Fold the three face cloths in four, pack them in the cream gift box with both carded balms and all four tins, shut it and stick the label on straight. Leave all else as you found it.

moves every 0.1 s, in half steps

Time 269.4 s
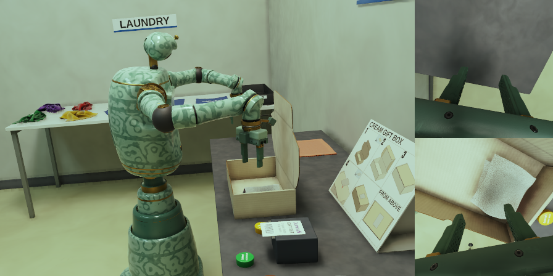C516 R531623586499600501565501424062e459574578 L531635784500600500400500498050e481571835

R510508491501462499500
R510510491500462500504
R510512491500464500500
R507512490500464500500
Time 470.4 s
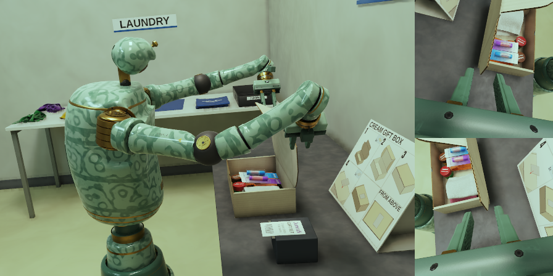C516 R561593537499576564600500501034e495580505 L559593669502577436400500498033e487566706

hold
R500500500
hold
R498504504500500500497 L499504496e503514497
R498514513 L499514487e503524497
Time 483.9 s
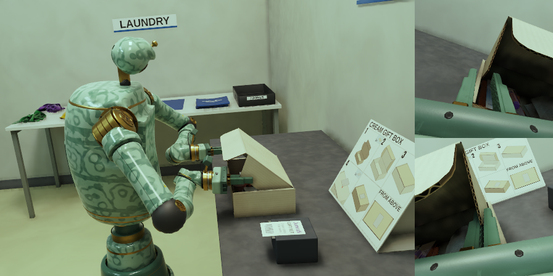C516 R528627563600502493493509401003e465622495 L514626644599502510510491401023e466615710

hold
hold
L502498520506504503500
L504498543513506505500
L508496553514508506500e491430555
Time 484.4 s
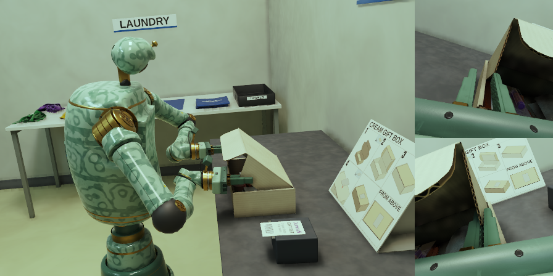C516 R528627563600502493493509401003e465621495 L514626648600503508508495400023e465610715

L511496550514510506500e489426551
L515494546514508509500e484430545
L519492542512506513500e478432542
L528488542509504519500e476430539
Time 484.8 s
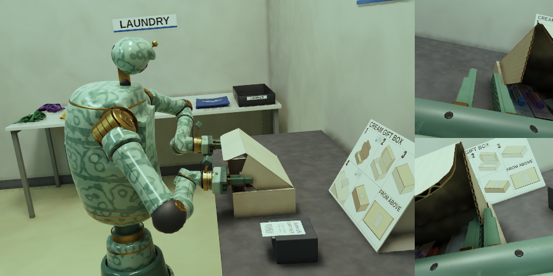C516 R528627563600502493493509401003e465621495 L518625658600510502502506400023e462595725

L535484544508504523500e470428536
L544478541507502529500
L545470537507502531500
L541464527506502533500
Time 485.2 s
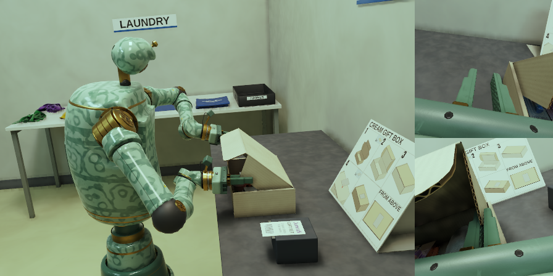C516 R528627563600502493493509401003e465622495 L526621667596528501498511401023e456580731

L536464516504502531500
L532462503503500533500
L530458497500500535500
L526454493500500538500
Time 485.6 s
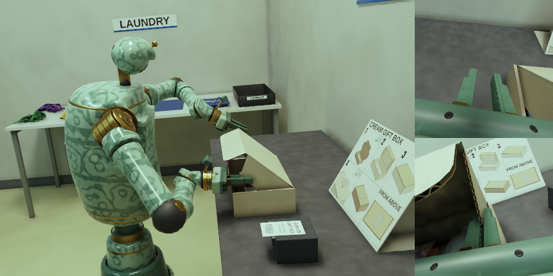C516 R528627563600502493493509401003e465622495 L534613669586550502495513401023e456570732

L523454492498500540500e528440483
L519456488498500540500
L518460487498500540500
L513470485498500540500
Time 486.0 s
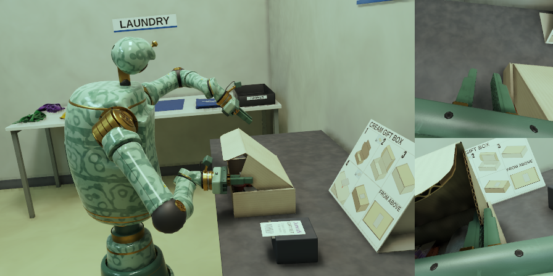C516 R528627563600502493493509401003e465622495 L539603667569572501491510401023e463558727

L511480482498498540500
L508488471496494539500
L508492455494492538500
L505496441496490537500
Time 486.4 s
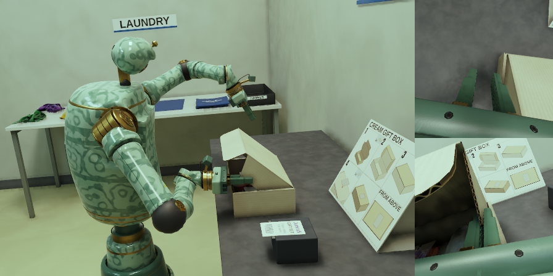C516 R528627564600502493493509401003e465622495 L541600661546589501493505400023e472550718

L503496432497490535500
L503498429496490534500
L503498429494490532500
L504500436496492528500
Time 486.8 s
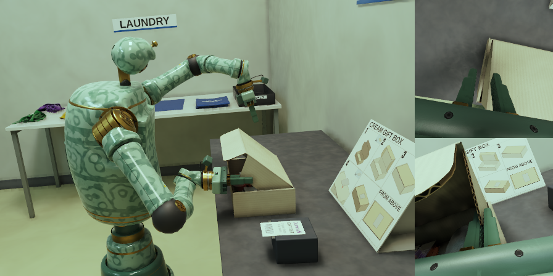C516 R528627563600502493493509401003e465622495 L542600647522597501499501400023e484544702

L505502444496496522500
L505512449498498515500
L506522454500500511500
L507530458500500508500
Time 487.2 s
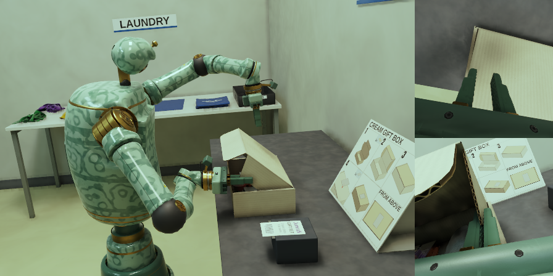C516 R528627563600502493493509401003e465622495 L543602636509600500501500400023e491544690

L507538461500500508500
L506542462498500507500
L506546462498500507500
L506548465498500507500
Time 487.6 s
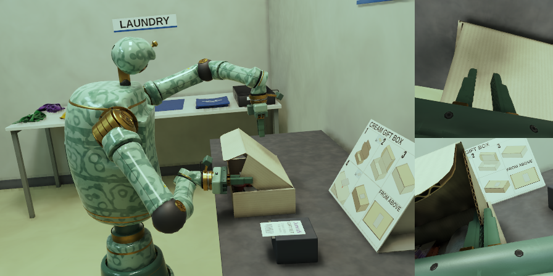C516 R528627563600502493493509401003e465622495 L545611627503600500501500400023e495549681

L506546468500500506500
L504528480500500503500
L500510492
L499498499500500500500
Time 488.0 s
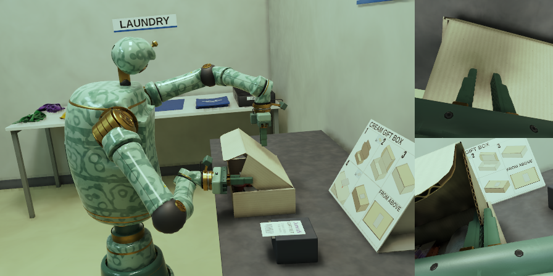C516 R528627563600502493493509401003e465622495 L545617623500600500501500400023e498553677

L500498500
hold
hold
L497500500
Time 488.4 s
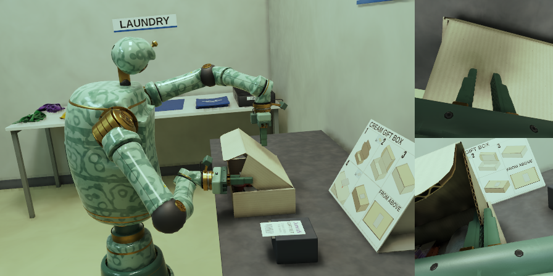C516 R528627563600502493493509401003e465622495 L546617623500600500501500400023e498553676

L497502500
L497504500
L496504501
L496504501
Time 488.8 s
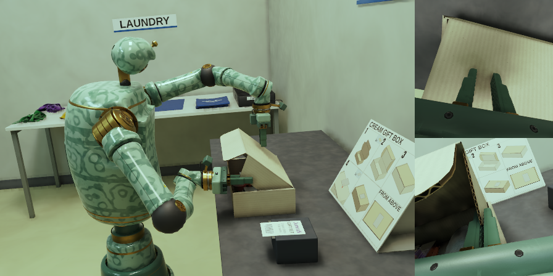C516 R528627563600502493493509401003e465622495 L545618623500600500501500400023e498553677

L494504500
L494504500
L494504500
L496506498
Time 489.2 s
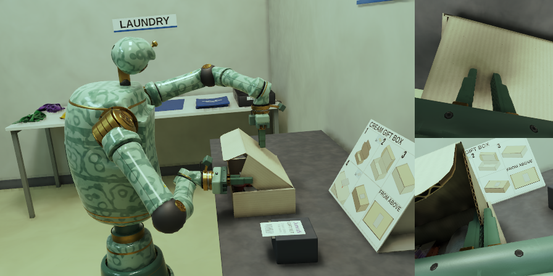C516 R528627563600502493493509401003e465622495 L544619623500600500501500400023e498554678

L496506498
L494506500
R500500500500500500500 L500500500
R500498500
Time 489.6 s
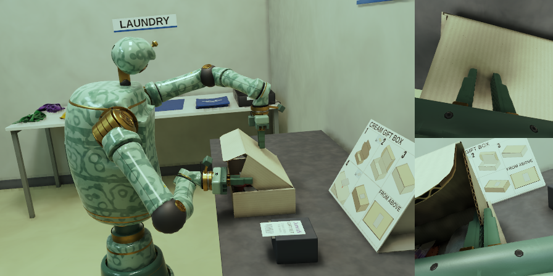C516 R528628563600502494494509401003e465622495 L544620623500600500501500400023e498554678

hold
hold
hold
hold
L497500500500498500500
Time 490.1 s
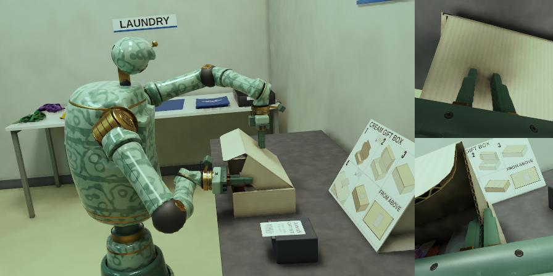C516 R528628564600503494494509401003e465621495 L544620623500600500501500400023e498554678

L494500500
hold
hold
hold
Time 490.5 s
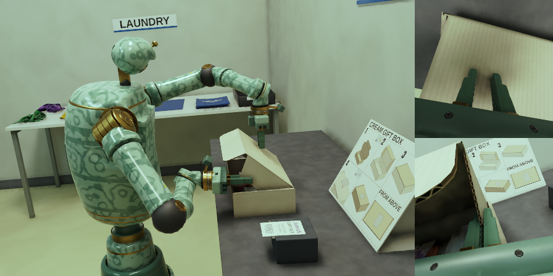C516 R528628564600503494494509401003e465621495 L543620623500600500502500400023e498554678

R500498494500502500510
R500498492501502499521
R500498489
R500500492
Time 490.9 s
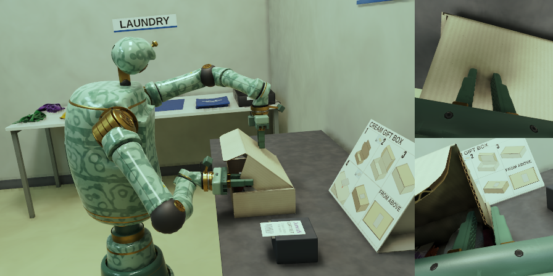C516 R528627562600502493493510401024e464621494 L543620623500600500502500400023e498554678

hold
R499498499
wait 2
R499500499
hold
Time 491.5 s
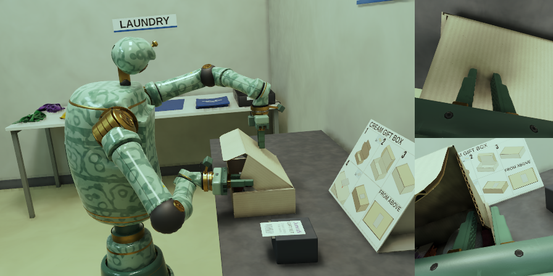C516 R528627561600502493493510401024e464621493 L543620623500600500502500400023e498554678

R497500500
R482498501
R466498499500498500500
R459500497
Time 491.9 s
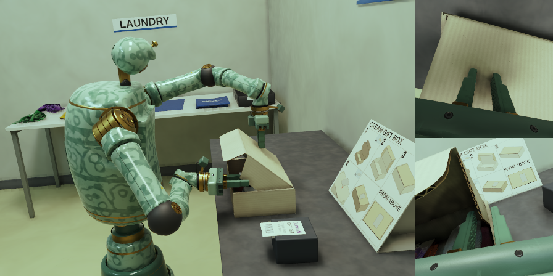C516 R524627561600502494494509401024e462622493 L543620623500600500502500400024e498554678

R458498498e485506495
R458498498
R463498498499500499500
R475500499
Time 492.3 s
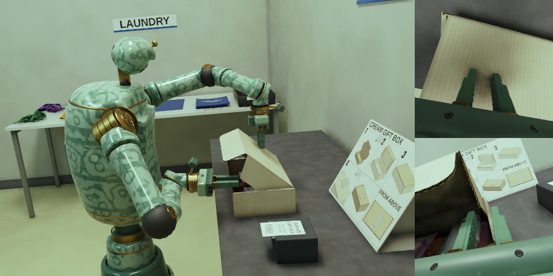C516 R516627561600502494494509401024e458623492 L543620623500600500502500400024e498554678

hold
hold
hold
hold
R504498478494496503500
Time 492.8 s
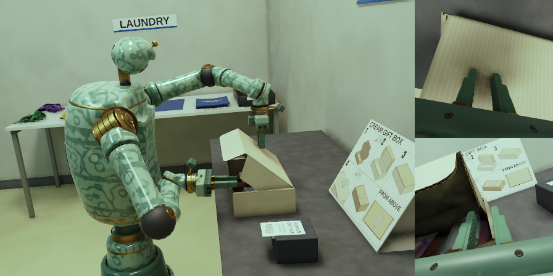C516 R515627561600502494494509401024e458624491 L543620623500600500502500400023e498554678

R508496455488492505497
R511494447486492505500
R515492451484492506500e494432446
R520490457485492511500e496430452
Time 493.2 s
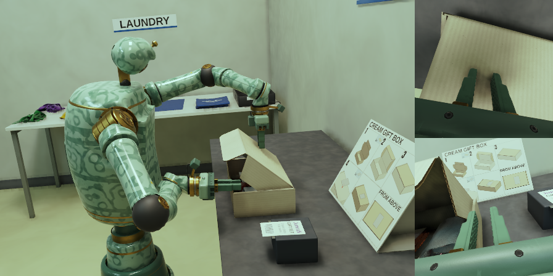C516 R518626550600506500500498400021e456611480 L543620623500600500502500400023e498554678

R524488456488494514496e492430456
R534486455489496521500
R544480457490498525496
R548474461492498529500
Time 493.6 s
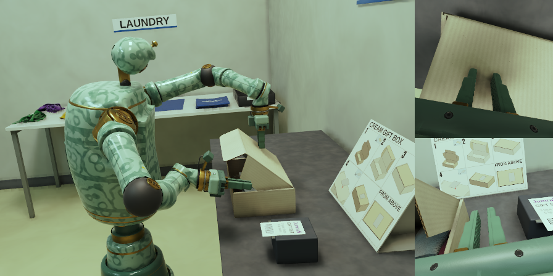C516 R526623541598522502504491401013e454597472 L543620623500600500502500400024e498554678

R548466467492498532500
R538458479493500534500
R524450497497500535500
R515438513500502538500
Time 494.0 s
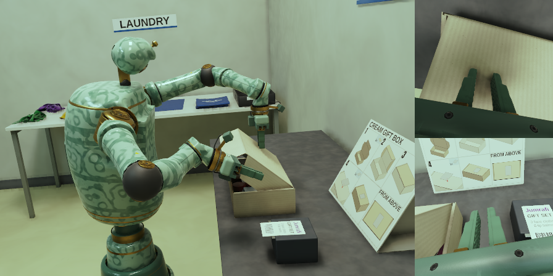C516 R534613537589545502507489401013e456585469 L543620623500600500502500400024e498554678

R510428526501502540500e561452525
R504432540503502541500e574448536
R499442547504502540500
R492462553504504531500
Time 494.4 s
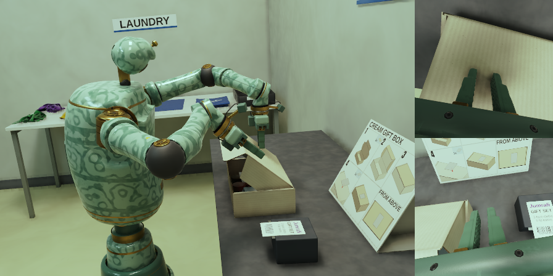C516 R535599546574568502508493401013e469575476 L543620623500600500502500400024e498554678

R488480558503504521500
R483490567502504514500
R477494575504504510500
R471496581505506509500
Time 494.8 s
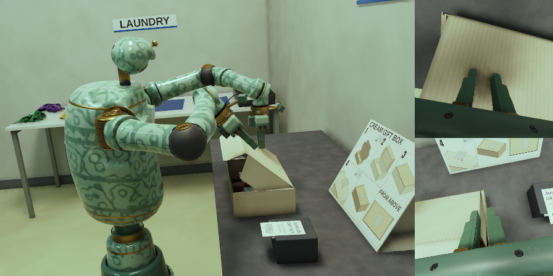C516 R531597560566575501505497400013e483569487 L543620623500600500502500400023e498554678

R468496584505506509500
R467496579504504507500
R467498574504502507500
R466500564503502506500
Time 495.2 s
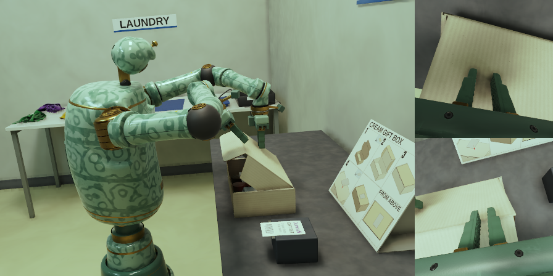C516 R524597577562578501502500400013e493561502 L543620623500600500502500400024e498554678

R468504557
R468506551
R467510547
R464514544
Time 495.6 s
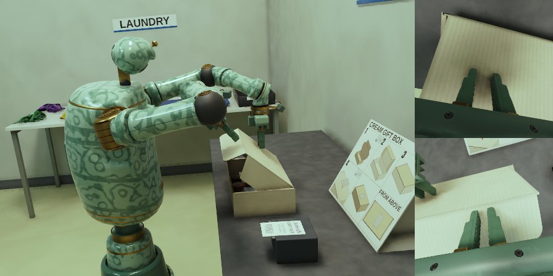C516 R517599587562579501502500400013e497555514 L543620623500600500502500400023e498554678

R464516541
R464520538e512494549
R466518534e511498544
R478512520
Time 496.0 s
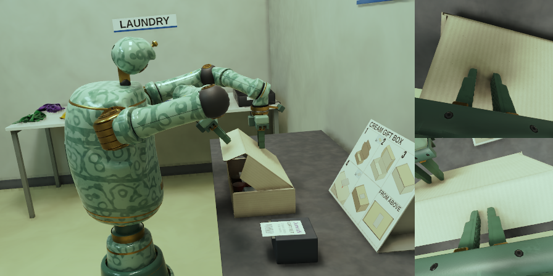C516 R510603595562579501502500400013e500553525 L543620623500600500502500400023e498554678

R491504508
hold
hold
R503506500
R506514500 L499502501
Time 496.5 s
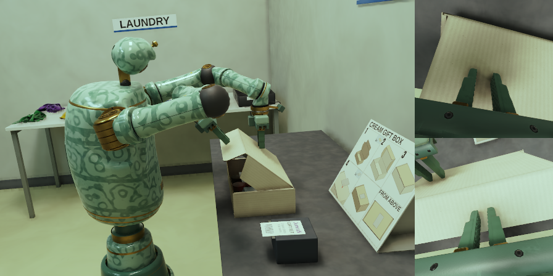C516 R510604596562579501502500400013e500553526 L543620623500600500502500400023e498554678

R506518500
R504518502501500501500
R501522501
R500522500500500500500
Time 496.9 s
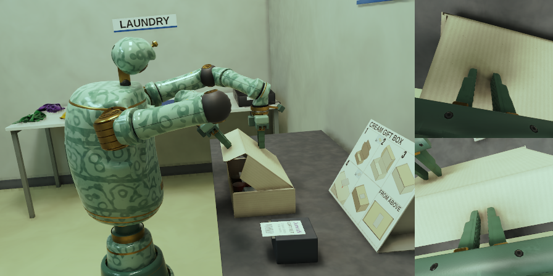C516 R512608596561579502502501400013e501557526 L543620623500600500502500400023e498554678

R499526499
R499528501 L500500500
R499530501 L499500499
R500530500
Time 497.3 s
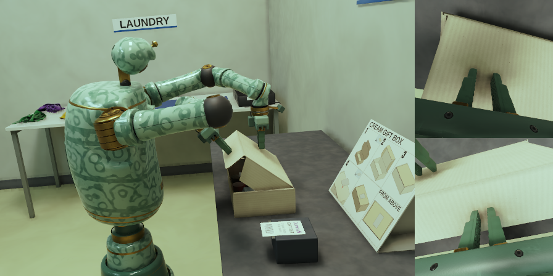C516 R511613596561579501502500400013e502561527 L543620623500600500502500400023e498554678

R499530499e503532500 L497502500
R501532499 L494506500
R504530499 L494508500
R507530499 L493508501
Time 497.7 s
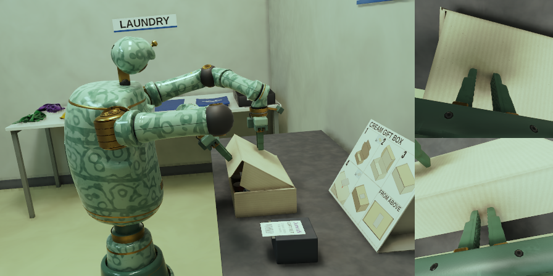C516 R512620596561579502502500400013e502567527 L542621623500600500502500400023e498554678

R506528500 L493508501
R503526500 L492508500
R500524500 L493508498
R499522499 L494508500
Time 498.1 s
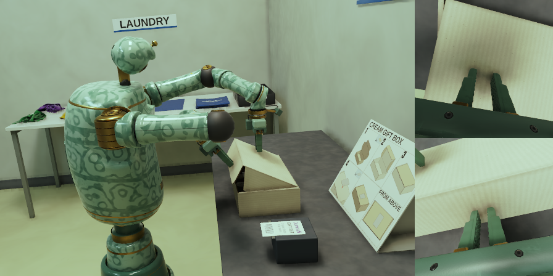C516 R512625596561579501502500400013e502571527 L541623623500600500502500400023e498555679

R497520500 L494508500
R497518500 L494508500
R497512500
L497502500
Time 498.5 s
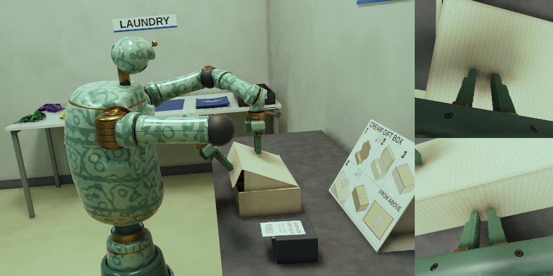C516 R512629596561579501502500400013e502574527 L540625623500600500502500400023e498556680

hold
hold
hold
R487494498 L506496500
R476486498 L511494500
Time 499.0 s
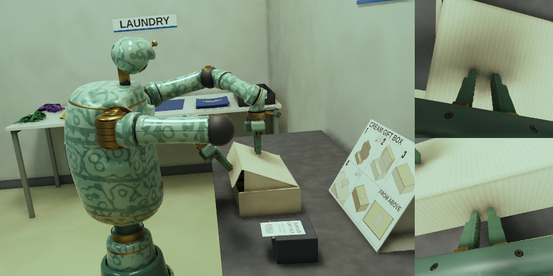C516 R511628596561579502502500400013e502573528 L540625623500600500502500400023e498556680

R476482498 L513494499
R482480501 L510494499500502497500
R489474502 L508492500
R493472501e498478507 L504490502500500500500
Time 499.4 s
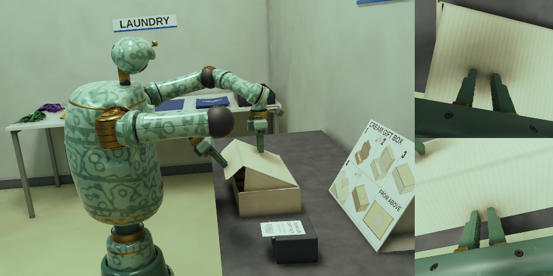C516 R507624596561579502502500400013e503567530 L543623623501600500501500400023e498556679

R496480498e499488501 L500492500
R499492499 L500496500
hold
hold
hold
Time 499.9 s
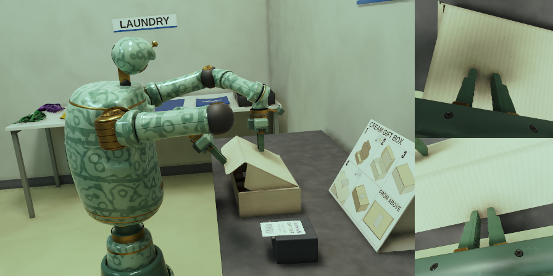C516 R506622595561579501502500400013e503566530 L543623623500600500502500400023e498555678

hold
hold
R501502501
hold
hold
